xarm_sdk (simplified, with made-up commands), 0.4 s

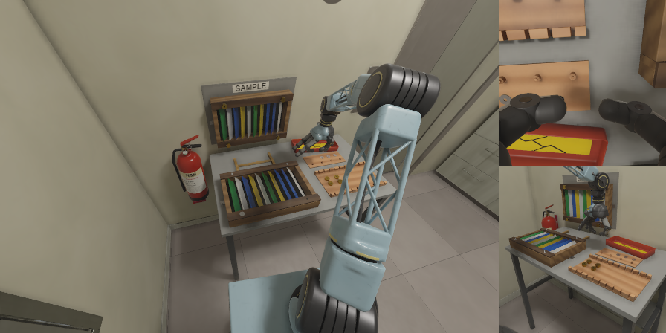R 769 -305 122, 0 1 -100, 0 100 1, 31, tips 0 -28 158, 30 124 157, 0 26 160, -30 122 159. Base. Camera 21 191 796, 71 -10 -70, -15 -99 0
arm.set_servo_cartesian([768.5, -304.9, 121.7, 179.3, -0.2, 179.8])
arm.set_gripper_position(172)
arm.move_thumb(0.0, -28.0, 158.0)
arm.move_index(30.3, 124.3, 157.1)
arm.move_middle(0.0, 26.0, 160.3)
arm.move_ring(-30.3, 122.3, 159.2)
base.move(0.0, 0.0, 0.0)

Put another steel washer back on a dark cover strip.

arm.set_servo_cartesian([821.0, -384.0, 103.3, 180.0, 0.2, 178.9])
arm.set_gripper_position(171)
arm.move_thumb(0.0, -28.4, 157.9)
arm.move_index(30.3, 124.2, 157.2)
arm.move_middle(0.0, 25.9, 160.3)
arm.move_ring(-30.3, 125.4, 156.9)
